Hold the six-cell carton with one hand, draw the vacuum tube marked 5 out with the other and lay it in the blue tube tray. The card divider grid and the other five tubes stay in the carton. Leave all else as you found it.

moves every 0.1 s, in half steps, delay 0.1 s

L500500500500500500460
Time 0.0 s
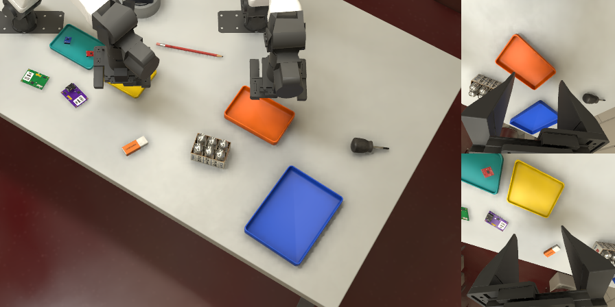C564 R452886492499600502600501503075 L539885484499600501600501502075

R504502495497496497500 L500500500500518500460
R511504486494490495500 L500500500500546500464
R520508475488482490500 L500500500500574500500
R528510469483474489500 L499500502500592500500
R536512462479468485500 L493502497496584505500
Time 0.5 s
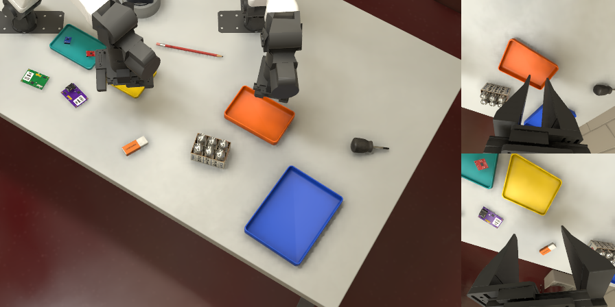C564 R455886489504600496599496511075 L539885484499600501595501468026

R537516461479466485500 L483504489491562511500
R538518459477464484500 L472508477488542518500
R537518461479464485500 L464510468485534524500
R539518462477466487500 L458510463483534527500
R540516460477466484500 L453510459485536529500
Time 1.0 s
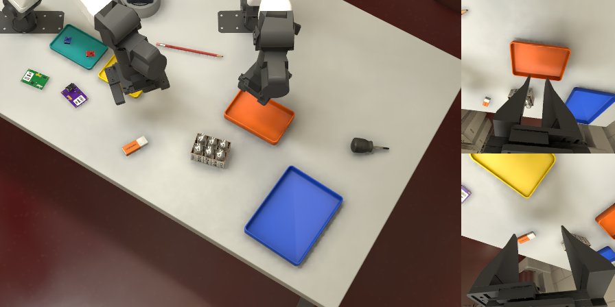C564 R463888481519597483592488536075 L534886479486599495577507437026

R541518462477466484500 L449510458485536529500
R541520462477464484500 L447512457485534529500
R543518463477464484500 L445512453485534529500
R543516463478464482500 L443512449485534529500
R543516463478464482500 L440510447485536529500
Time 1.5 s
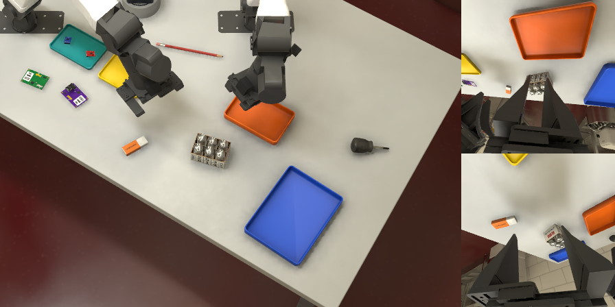C564 R471891473534590474581486557075 L525888471467594490560513421026

R543518463478464482500 L440508447482536529500
R541520462480466484500 L440506447482536529500
R538524459479466485500 L441508449482534529500
R538526459479466485500 L444510452483534527500
R538526459479466485500 L446512456485534529500
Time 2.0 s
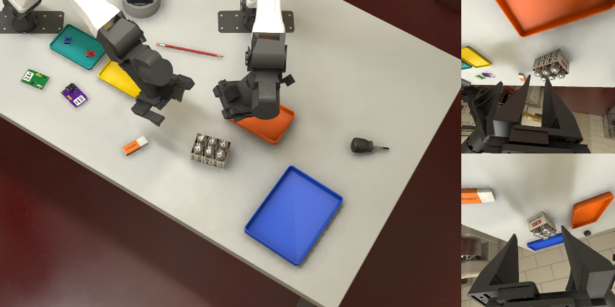C564 R481892464555578470560489579075 L512891461444583491533512406026

R539526462480466484500 L452514461485536529500
R539524462480468484500 L456514465483534527500
R536524465481470485500 L463516473483532527500
R532522470483472489500 L474516479485528524500
R526522475486476491500 L480514484488524521500
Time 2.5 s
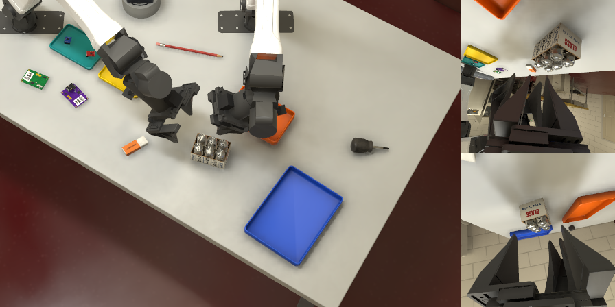C564 R488894457569567472541496591075 L505893456430571497511507401026

R522520476488482493500 L489512488491520518500
R516514480491488492500 L495508491493514512500
hold
R506502492 L499502494499502504500
hold
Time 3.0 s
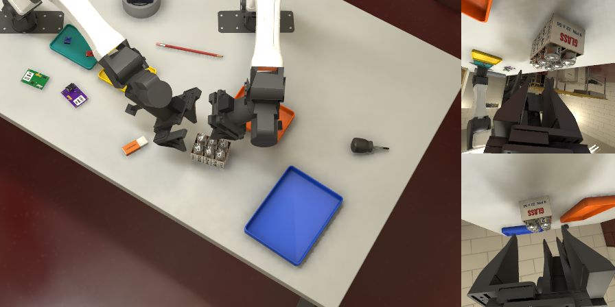C564 R492896453574562475532500595075 L502895454424565503498502400026

hold
R510516498500496500500 L500506497
R524530499501494498500 L499518502503500503500
R531542497 L497524503
R531546494500496497500 L499526504505500504500
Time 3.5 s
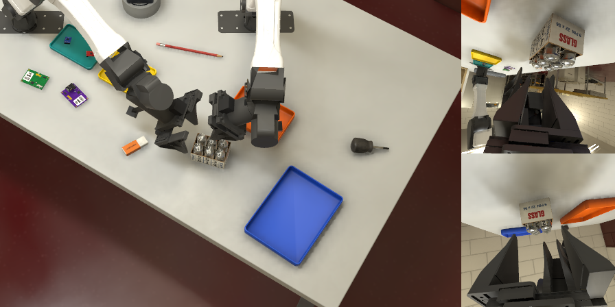C564 R493899453575562476531500595075 L502896454424565502498501400026

R528542497500496497500 L499522504
R525534495 L499520502
R521524496500498497500 L500518503
hold
hold
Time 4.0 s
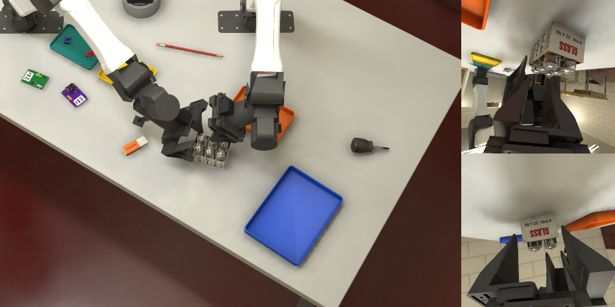C564 R496907452575562477530500595075 L502899454423564503498502400026

hold
R510504500498500499478
hold
R508504499
R507504498501500498500
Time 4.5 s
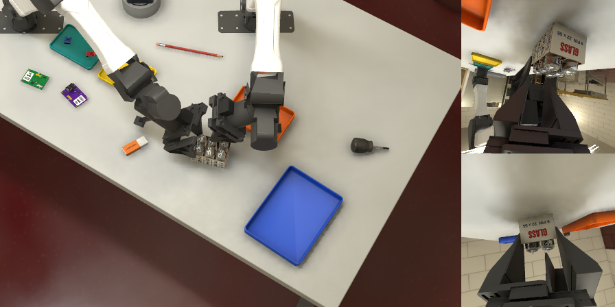C564 R497907452575562476530500595055 L502899455423564503498502400026

hold
hold
R504510501502500501500 L498514499503498503500
R500516503503500503500 L498518499
R495520503505500504500 L500524497503496503500
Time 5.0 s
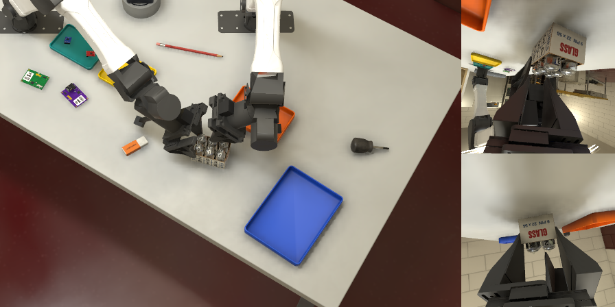C564 R497907452575562476530500595055 L502900454423564503498502400026

R493526505505500507500 L500528500
R491532508 L499530502503496503500
R487536507507502508500 L499530504
R486540511 L501530506
R484542510507502511500 L501526506
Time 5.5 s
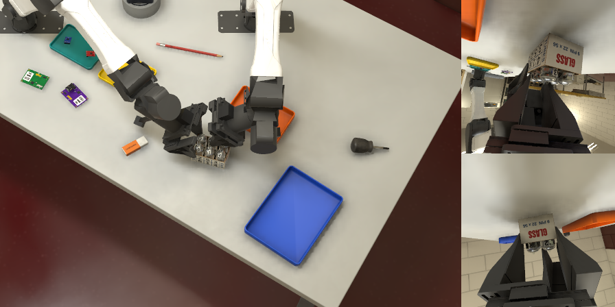C564 R496907452575562476530500595055 L502903454423564501499502400026

R483542512
hold
R483542512
hold
L501512506506498502497
hold
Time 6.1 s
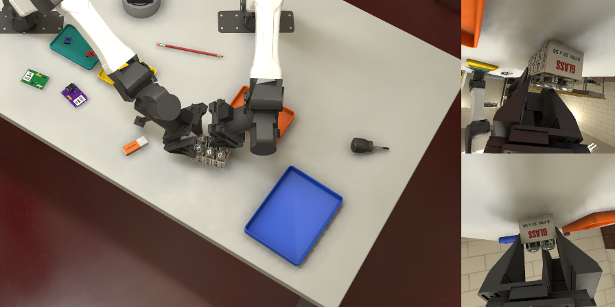C564 R497907452575562476530500595055 L502905454423564501499502400026

L501512506504498501497
hold
L502512504
hold
hold
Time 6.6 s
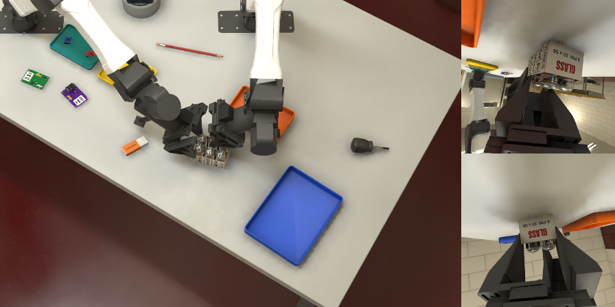C564 R497907452575562476530500595055 L502905454423564501500502400023

hold
hold
hold
hold
hold
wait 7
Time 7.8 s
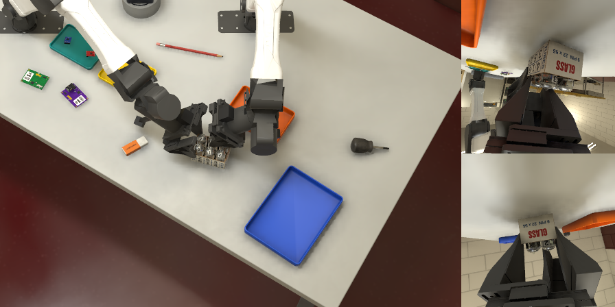C564 R497907452575562476530500595055 L502905454423564501500502400023

hold
hold
hold
hold
hold
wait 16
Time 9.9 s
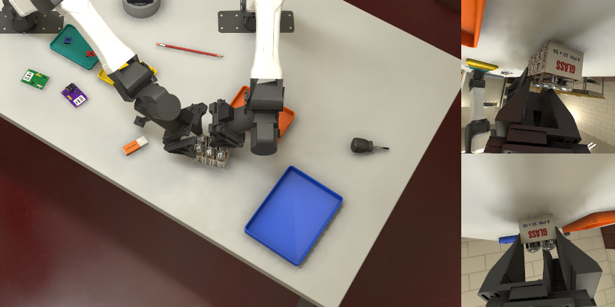C564 R497907452575562476530500595055 L502905454423563501500502400023

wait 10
L500510503
L500498497
L501482493502498501500
L500458490500498500500
L501440493497500500497
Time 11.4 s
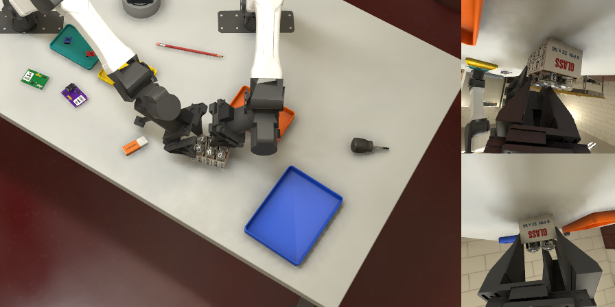C564 R497907452575562476530500595055 L502904453423563501500502400022

L502430494494500501496
R484538510 L501428496494500501508
R491520505503500505500 L501430496
R497502500502500501500 L499436494
R499500502500500500500 L500454497
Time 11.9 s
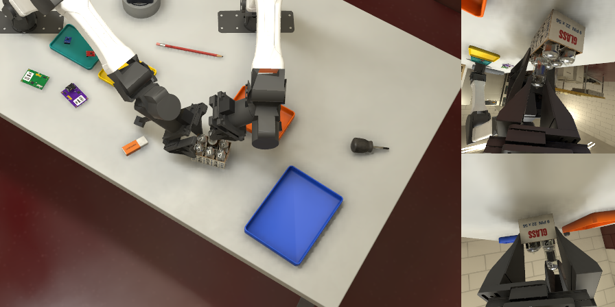C564 R497907452575562476530500595055 L502893453423563502500503400021

L501470496
R500500503
hold
R497500500
hold
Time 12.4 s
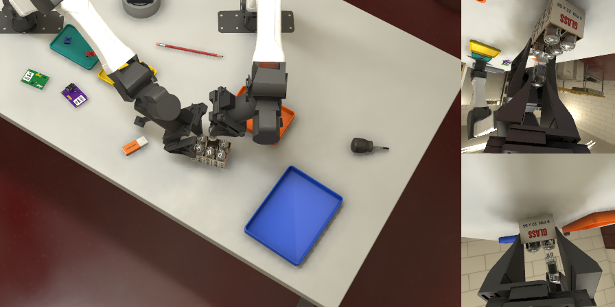C564 R497907452575561476530500595055 L502889453423563501500502400021

hold
L509480492493500492500
L520474488491502482500
L540478476488504470500
L558488467485506462500
L575502455487508456500
L588518448491508454500
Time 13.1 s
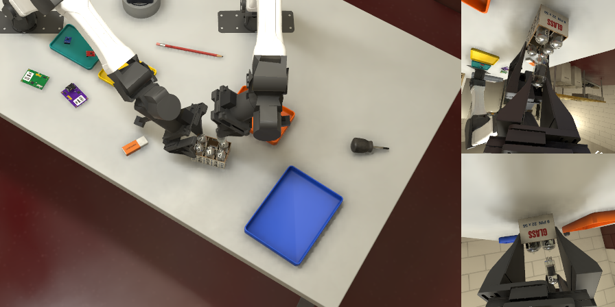C564 R497907452575561476530500595055 L507886450432573498498496400021

L603530439492506452500
L613534437492504452500
L614536435492504452500
L614536433492506452500
L610538434495506452500
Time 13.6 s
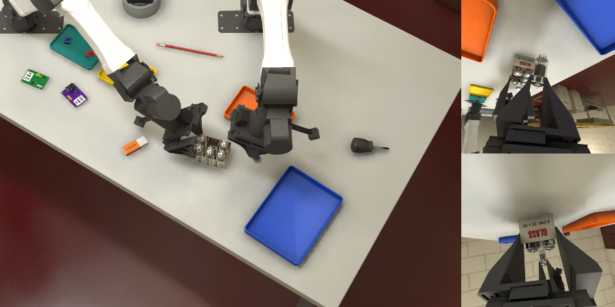C564 R497907452575561476530500595055 L527891438460592495491491401021

L606540436496506451500
L598540443498506452500
L590540449498506452500
L579538453499506453500
L570538459498506455500
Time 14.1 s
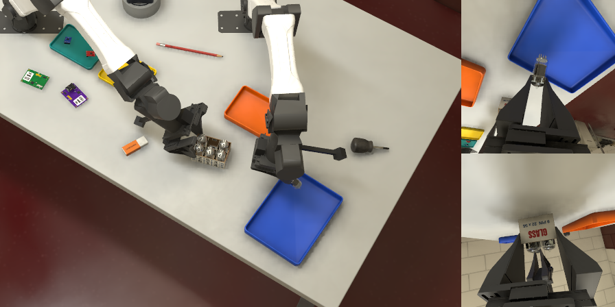C564 R497907452575561476530500595055 L548899426494600493484492402021

L555534467498506458500
L541528474499506463500
L524526486502504468500
L511528493503504474500
L501528498505504484500
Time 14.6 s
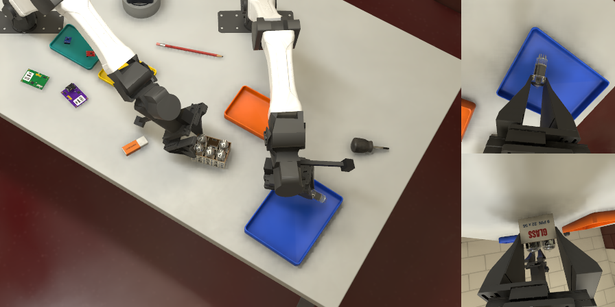C564 R497907452575561476530500595055 L560903419524597491479496402021

L499526502505504491500
hold
hold
L499522502504502495509
L497532500503502493500
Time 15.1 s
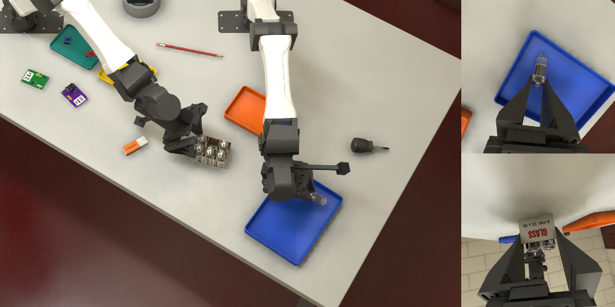C564 R497907452575561476530500595055 L560906419529595492477498403021

L496528499501502493500
L493520499498502496500
L493518502497500497500
L492518504
L493514505
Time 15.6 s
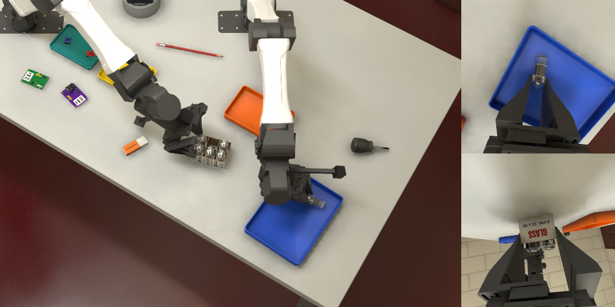C564 R497907452575561476530500595055 L559910419531595491476498403022

L495512506
hold
hold
R499500502500500500520 L497504503500500500515
R497498500 L497500503
